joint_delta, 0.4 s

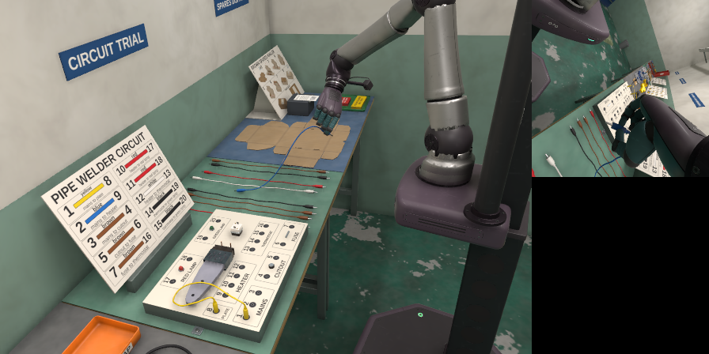R joints 37 19 14 107 36 79 -163, 422 -31 1039, 33 22 -92, -47 88 4, 0, tips 17 35 106, 19 55 108, 6 44 64, -10 43 57, -22 42 52. Torso joints 683. Base. Camera -59 1083 1591, 46 -73 -50, -86 -50 -7

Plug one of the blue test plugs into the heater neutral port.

R660433625483552583399500t501506497i501494497m500500499r499501499l500500500 B500500500
